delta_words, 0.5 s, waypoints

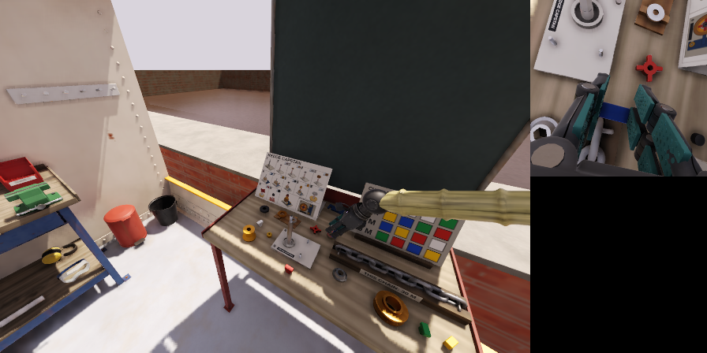R 301 595 541, -36 89 28, 59 -1 80, 33. Base. Camera 1545, 0 52 86, 100 0 0

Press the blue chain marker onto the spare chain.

R right 73 down 9 near 63 tipnear 1 ccw 3 close 33 B500500500
